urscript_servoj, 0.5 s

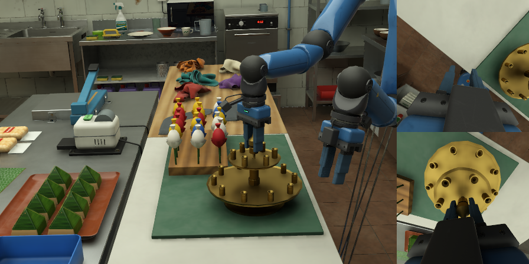R joints -47 46 48 0 -94 -167, 493 229 193, 0 0 -100, -56 83 0, 29. L joints 52 1 122 6 -110 -19, 333 502 218, 21 12 -97, 50 -87 0, 38. Torso joints 842. Base. Camera 606 1625 738, 3 -94 -34, -100 -2 -4
servoj([-0.8220, 0.8049, 0.8368, 0.0005, -1.6388, -2.9114]) # right
rq_move(175) # right
servoj([0.9007, 0.0188, 2.1234, 0.0972, -1.9112, -0.3358]) # left
rq_move(153) # left
set_torso([0.842])
set_base([0.000, 0.000, 0.0000])

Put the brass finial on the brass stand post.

servoj([-0.8191, 0.8065, 0.7919, 0.0083, -1.5920, -2.9142]) # right
rq_move(255) # right
set_base([0.000, 0.000, 0.0001])
